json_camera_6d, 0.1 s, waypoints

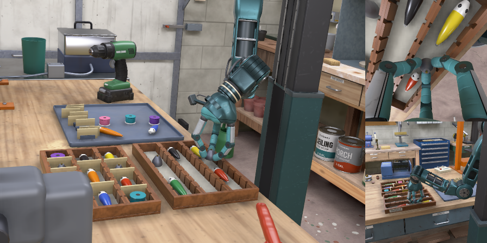R 73 83 1239, -20 95 25, 91 8 40, 20, tips 0 -18 151, 17 10 151, -16 9 152. Base. Camera 490, 8 -95 -30
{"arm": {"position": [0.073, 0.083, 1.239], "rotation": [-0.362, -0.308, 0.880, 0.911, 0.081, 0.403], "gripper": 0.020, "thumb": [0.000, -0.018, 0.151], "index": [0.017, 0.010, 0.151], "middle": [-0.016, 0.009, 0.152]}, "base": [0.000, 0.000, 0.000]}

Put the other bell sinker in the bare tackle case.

{"arm": {"position": [0.072, 0.089, 1.241], "rotation": [-0.350, -0.309, 0.884, 0.917, 0.078, 0.391], "gripper": 0.005, "thumb": [0.000, -0.008, 0.147], "index": [0.002, 0.002, 0.143], "middle": [-0.001, 0.002, 0.144]}, "base": [0.000, 0.000, 0.000]}
